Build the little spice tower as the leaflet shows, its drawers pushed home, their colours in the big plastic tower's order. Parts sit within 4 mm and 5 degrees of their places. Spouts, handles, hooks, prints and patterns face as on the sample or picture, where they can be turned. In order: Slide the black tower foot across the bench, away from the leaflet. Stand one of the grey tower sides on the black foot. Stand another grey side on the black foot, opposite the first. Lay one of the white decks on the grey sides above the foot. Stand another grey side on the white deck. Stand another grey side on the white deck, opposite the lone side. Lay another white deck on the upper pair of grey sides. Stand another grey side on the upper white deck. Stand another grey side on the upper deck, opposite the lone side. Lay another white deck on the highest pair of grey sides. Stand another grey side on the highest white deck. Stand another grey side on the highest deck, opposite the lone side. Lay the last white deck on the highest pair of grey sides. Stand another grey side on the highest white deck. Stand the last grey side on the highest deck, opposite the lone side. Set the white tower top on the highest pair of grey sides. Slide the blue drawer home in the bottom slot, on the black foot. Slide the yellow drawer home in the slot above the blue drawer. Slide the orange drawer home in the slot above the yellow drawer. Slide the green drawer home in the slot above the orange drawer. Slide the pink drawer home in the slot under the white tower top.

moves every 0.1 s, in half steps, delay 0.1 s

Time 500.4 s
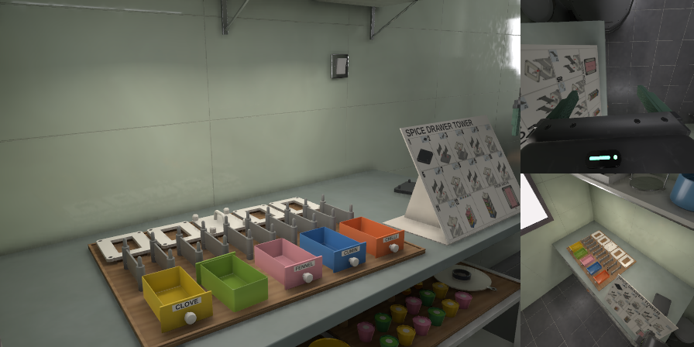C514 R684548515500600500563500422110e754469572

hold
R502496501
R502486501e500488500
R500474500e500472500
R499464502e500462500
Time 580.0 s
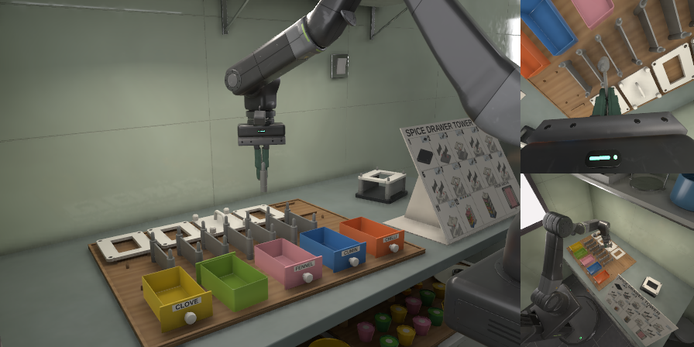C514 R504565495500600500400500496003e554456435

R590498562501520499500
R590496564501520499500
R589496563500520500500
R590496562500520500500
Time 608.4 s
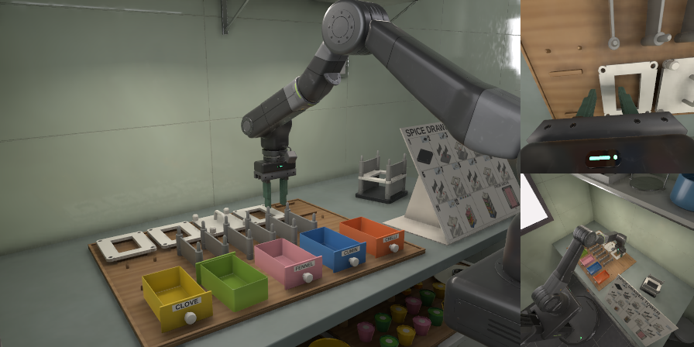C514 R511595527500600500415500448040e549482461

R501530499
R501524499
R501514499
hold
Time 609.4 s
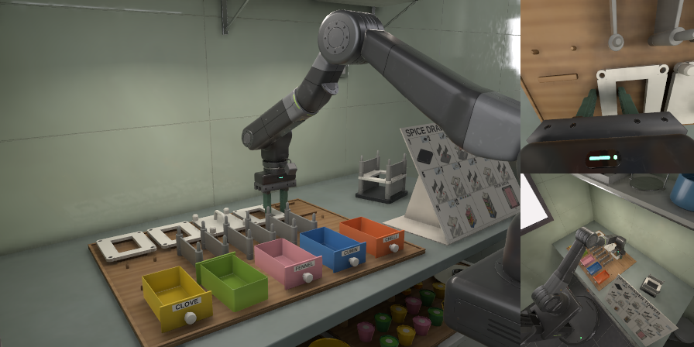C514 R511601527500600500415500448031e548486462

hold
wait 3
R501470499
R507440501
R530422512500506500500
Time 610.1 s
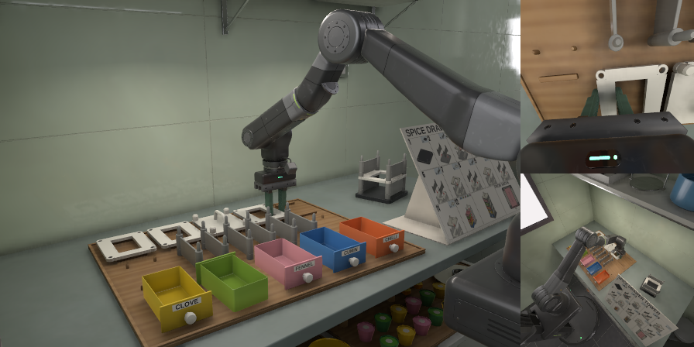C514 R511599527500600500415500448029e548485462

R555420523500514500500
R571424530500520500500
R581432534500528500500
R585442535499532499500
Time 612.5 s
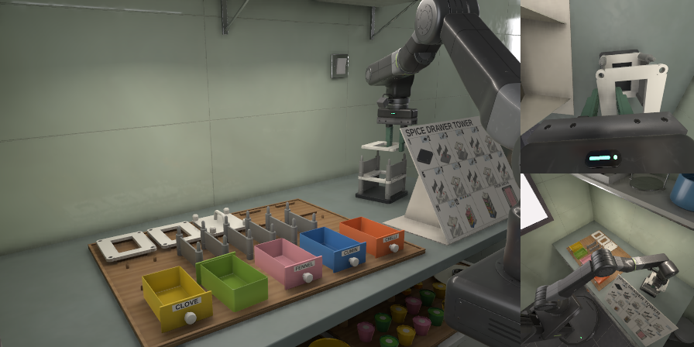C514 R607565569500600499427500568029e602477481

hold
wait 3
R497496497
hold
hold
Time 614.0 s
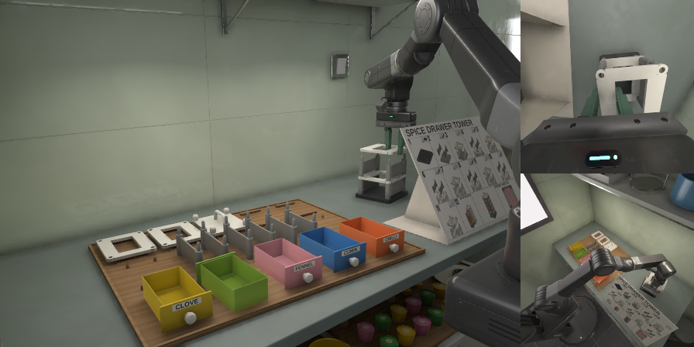C514 R605568567500600499427500568029e601476481

R501522496
R500518497
R500518497500502497500
R500520497500500494500
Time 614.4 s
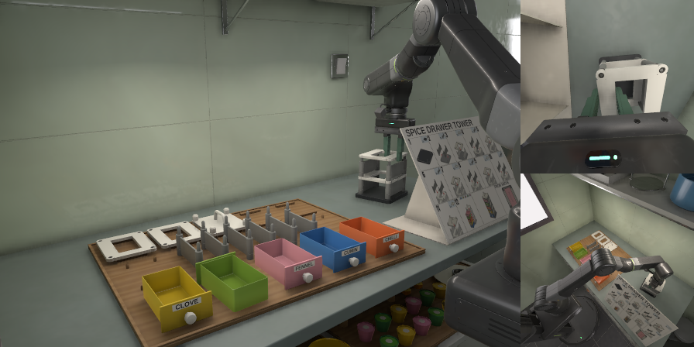C514 R605572567499600499427500568029e601477482

R501514496498500493500
R501512496497500492500
R501514496494500492500
R501516496494500492500
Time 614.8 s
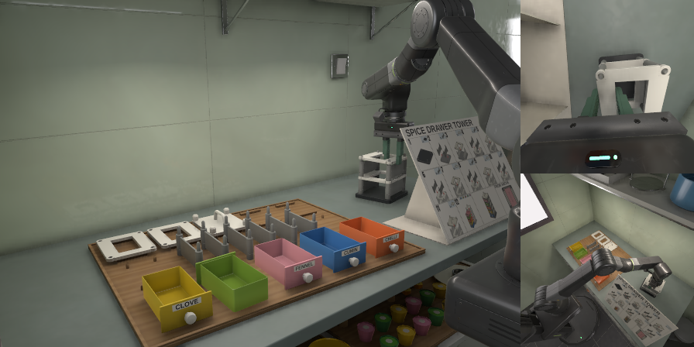C514 R605574567502600500427502568029e600479482

R501514496494500495500
hold
R501508496
R501502496
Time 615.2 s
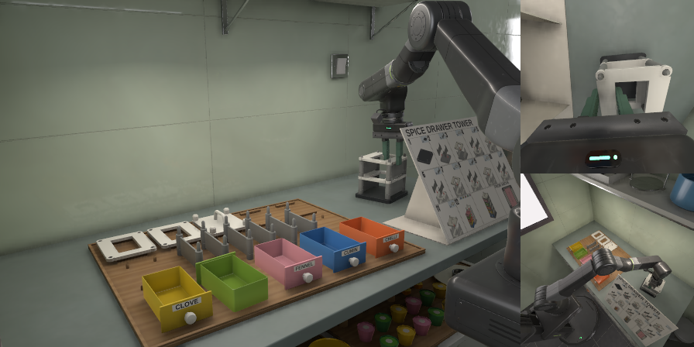C514 R605575567505600498427505568029e599480483

hold
hold
R500502497499500499511
R500500497
hold
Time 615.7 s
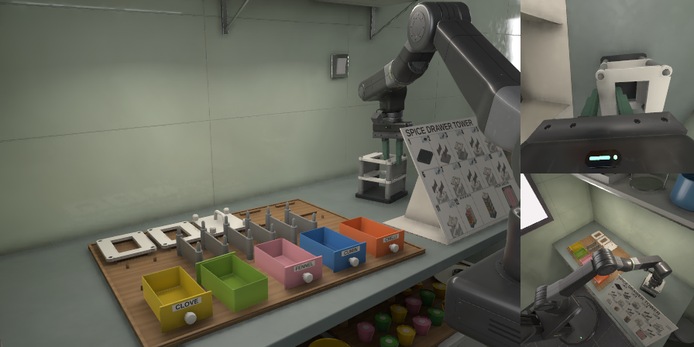C514 R605575567505600497427506568029e599480483

R501498496
hold
hold
hold
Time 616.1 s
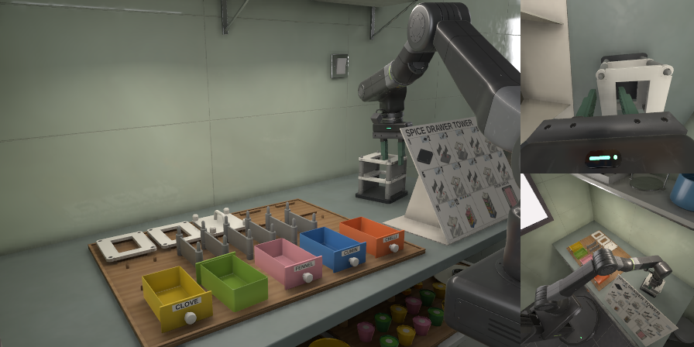C514 R605575567506600497427507568040e599480483

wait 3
R499478499501500501528
R494460503502500504500
R478464518505500507500
R463482534505500507500
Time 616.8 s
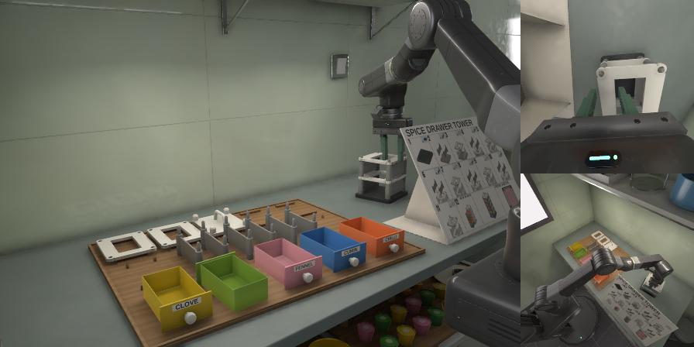C514 R605571567505600497427505568041e599479482

R463500534503500506500
R475510524502500504500
R489514509
R497516500
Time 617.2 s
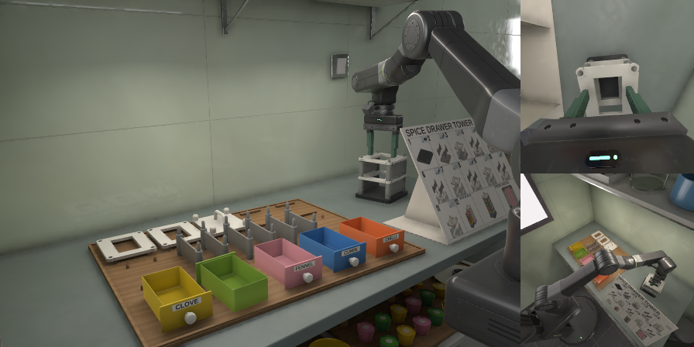C514 R598570574500600499427501568068e597485485

R500518497
R501520496
hold
R500518497500500500500
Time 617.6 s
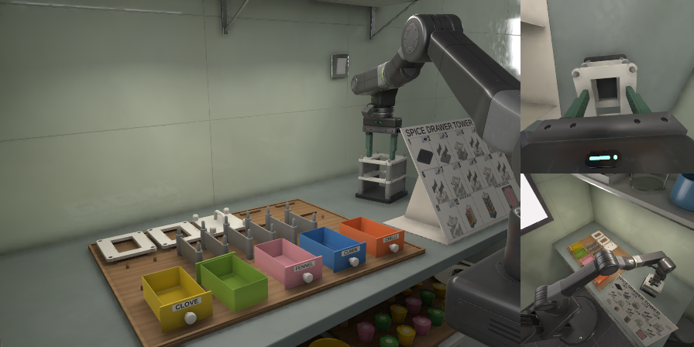C514 R597572575500600500427500568068e596486486

R500510497
R500502497
R500500497
hold
hold
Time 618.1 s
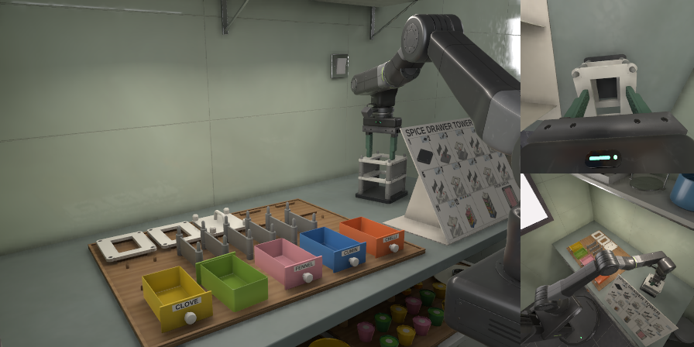C514 R597572575500600500427500568068e596486486

R498472496500500500472
R493444490
R471432470500496500500
R447438448500492500500
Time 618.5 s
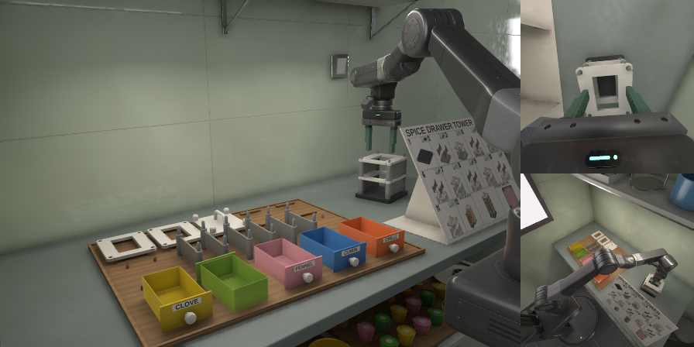C514 R596564574500600500426500568068e596483484

R428450436500488500500
R421466430500484500500
R418478427500482500500
R416484425500480500500
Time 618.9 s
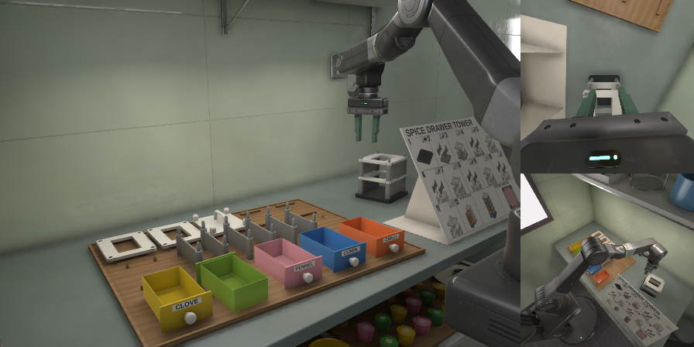C514 R580555560500600500420500560040e590469473

R416490425500478500500
R416496425500478500500
R416500425499478501500
R416502425499476501500
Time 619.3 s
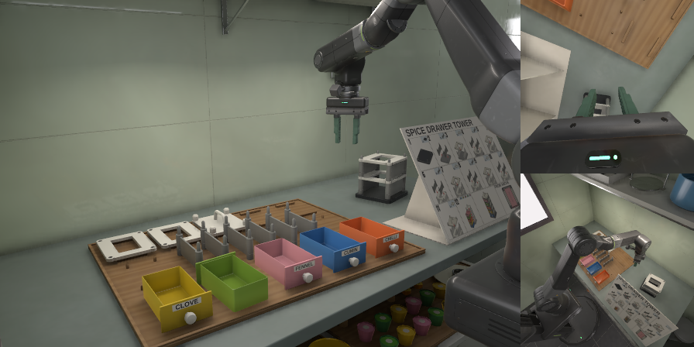C514 R561554544500600500411500545040e582459462

R416502425500476500500
R416502425500476500500
R418504424500474500500
R416504425500474500500
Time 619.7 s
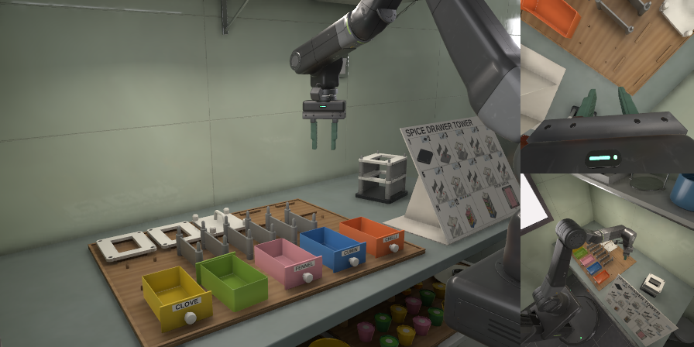C514 R542554527500600500404500528040e575454452

R416506425499474501500
R418506427499474501500
R418508427500474500500
R418510427500474500500
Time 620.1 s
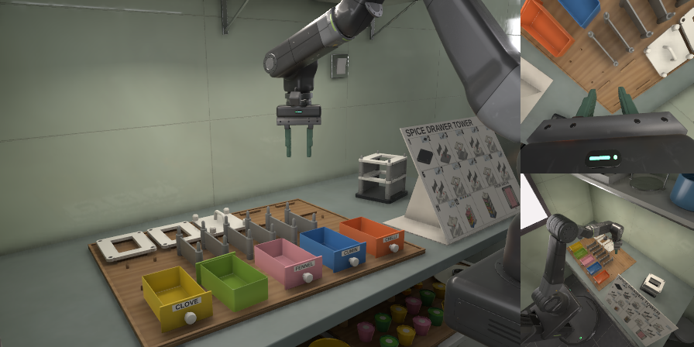C514 R524556511500600500400500508040e567452443

R418510427499474501500
R419512428499474501500
R419514428500476500500
R418514427500476500500
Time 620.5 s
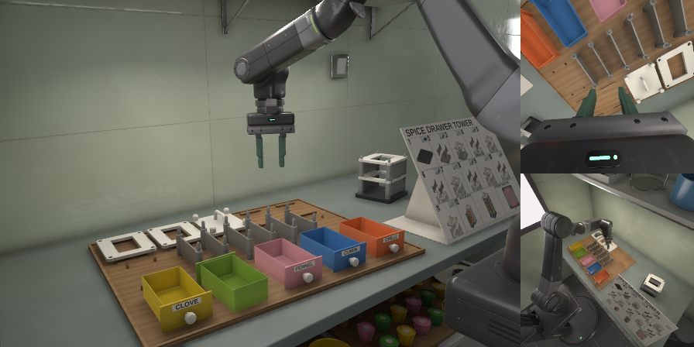C514 R505559495500600500401500488040e558453435

R418516427499476501500
R419518428499476501500
R421520430500476500500
R422524428500478500500
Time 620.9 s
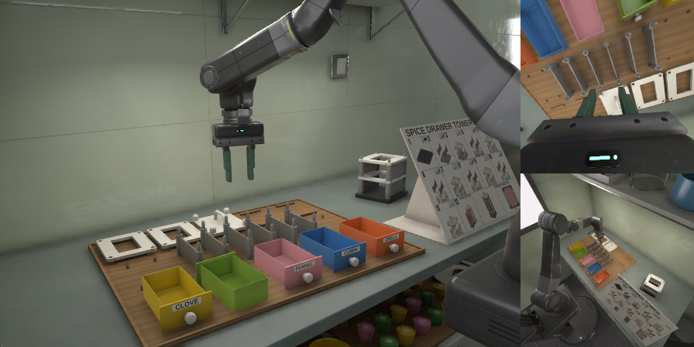C514 R486563479501600500405501470040e548457428

R421528430500480503500
R424532432500480503500
R431540436500482500500
R440546444500484500500
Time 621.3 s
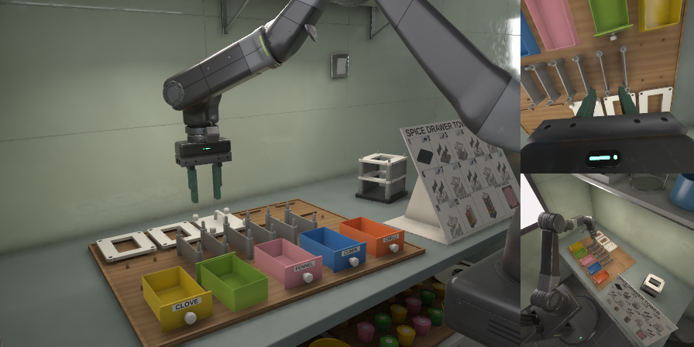C514 R469570464500600500411501455040e538464421

R459546462499488501500
R479538481499494501500
R495520493
R501504499
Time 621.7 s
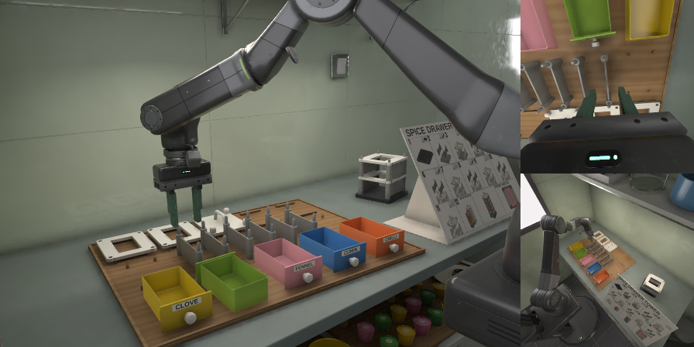C514 R460580456501600500414501448040e529472418

hold
hold
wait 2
R504498501501498501500
R507498501
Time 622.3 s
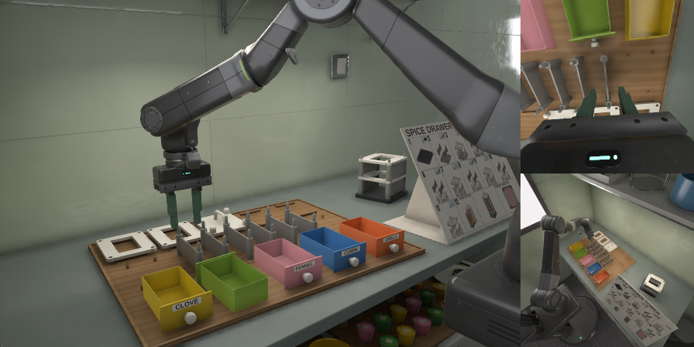C514 R460580457500600500414500448040e529472418

R506498500500500500500
R504498501
hold
hold
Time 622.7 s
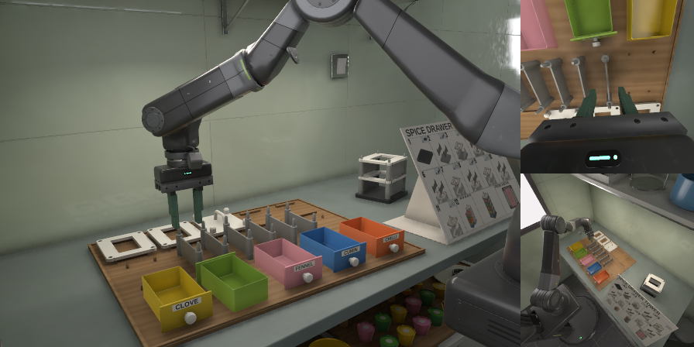C514 R461580457500600500415500448040e529472418

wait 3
R501520499
R503544497
R504558498
R503558500
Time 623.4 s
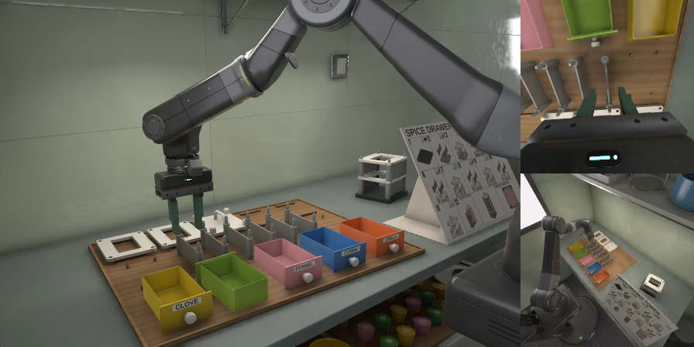C514 R461585457500600500415500448040e528474418

R503550500
R503540500
R503520500
R503504500
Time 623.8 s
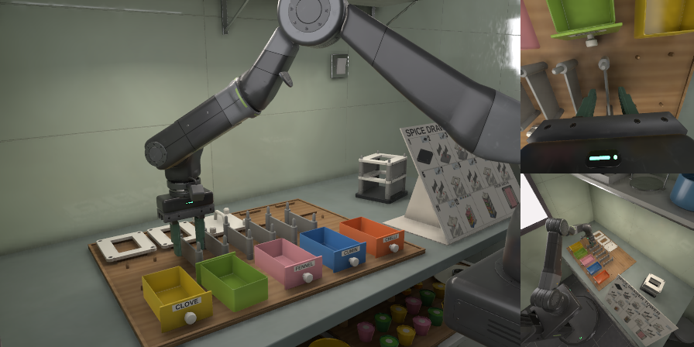C514 R461596457500600500415500448040e524481419

hold
hold
R501498499500500500460
hold
hold
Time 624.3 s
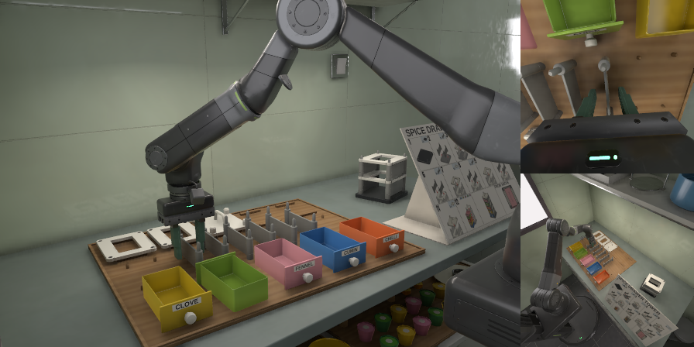C514 R461597457500600500415500448040e524481420

hold
hold
hold
R503498500
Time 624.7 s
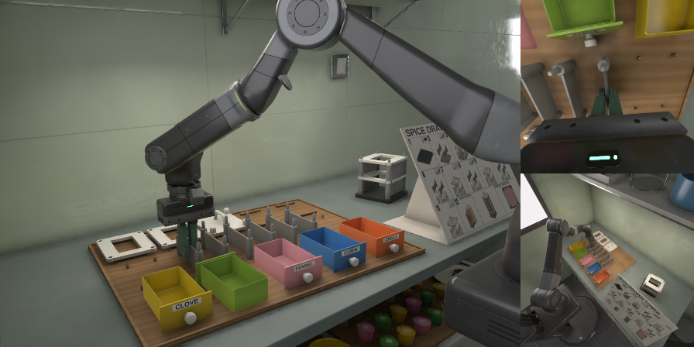C514 R461597457500600500415500448003e524481419

hold
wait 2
R503468500
R507438504
R523416516499504501500
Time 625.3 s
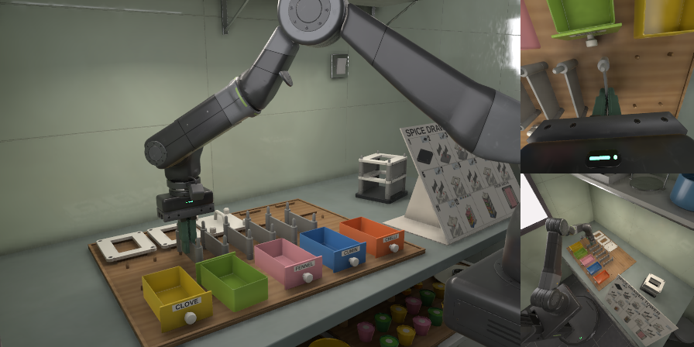C514 R461593457500600500415500448003e524480419

R541412530500508500500
R558418543500512500500
R570432554500516500500
R577444561500518500500
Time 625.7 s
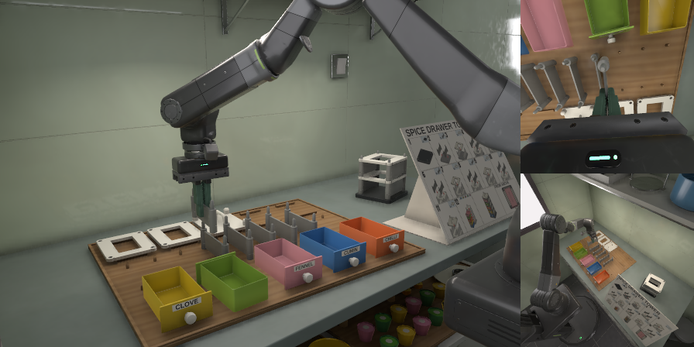C514 R471575464500600500411500454003e534467421

R582454562500518500500
R585460562500518500500
R586464563501520499500
R585470565501522499500
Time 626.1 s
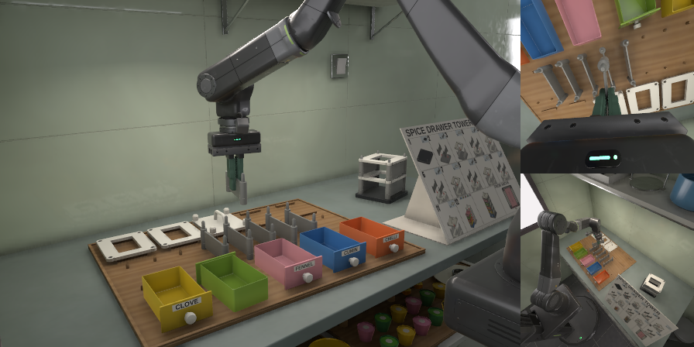C514 R489565478499600500405499467003e547457426

R586474566500522500500
R588476567499522499500
R589478566499522499500
R587480565500524500500
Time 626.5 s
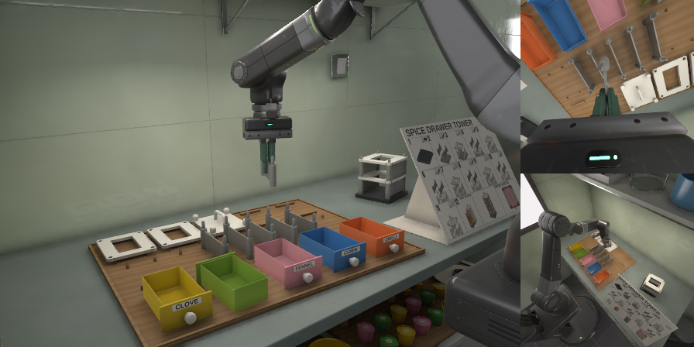C514 R508560493500600499401500484003e557452433

R587482565503524500500
R589486566501524499500
R588486567500524500500
R589488566500524500500
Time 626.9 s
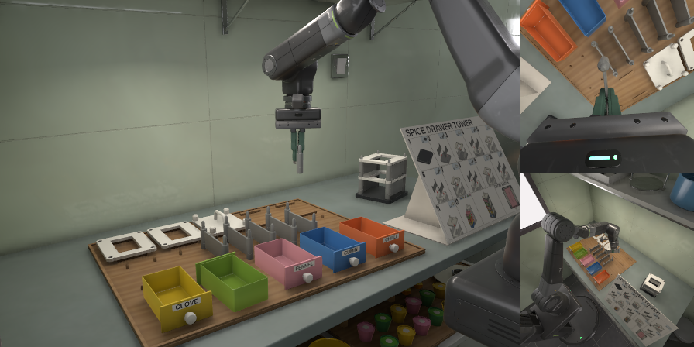C514 R527557508500600500400500503003e567450439

R590488564501524499500
R589484563501524499500
R589480560500524500500
R589478560500524500500
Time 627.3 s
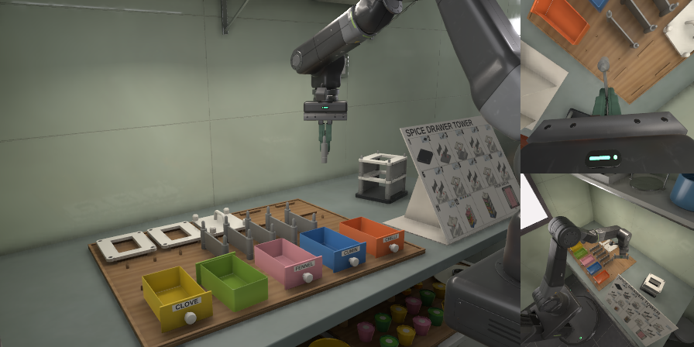C514 R547554523500600500402500521003e575450447

R589478563501524499500
R590480562501524499500
R589482560500524500500
R587486562500522500500
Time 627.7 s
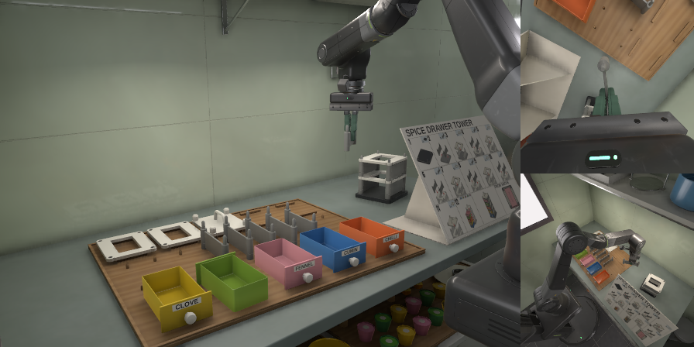C514 R567549537500600500408500539003e584452454

R587490565501520499500
R587496565501520499500
R587500565500520500500
R589506563500520500500
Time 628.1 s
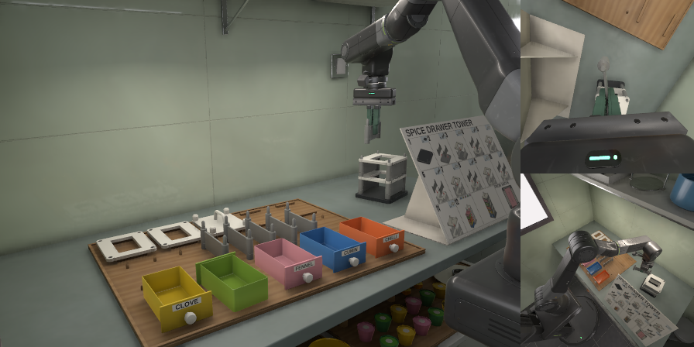C514 R586548552500600499416500554003e592457463

R586512563501518499500
R579526559501516499500
R570538551501514501500
R547540532501512501500
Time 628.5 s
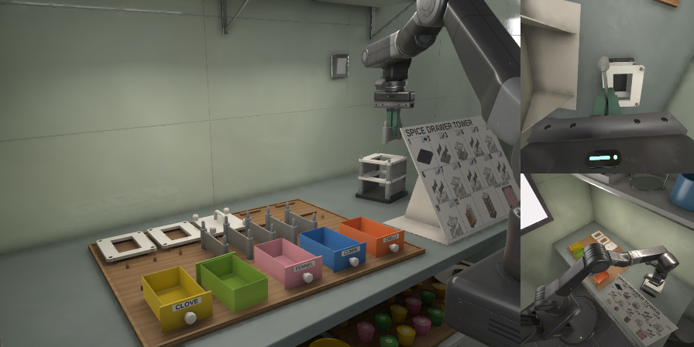C514 R605553566500600499423500564003e600468475

R522534515501508499500
R506518503
hold
hold
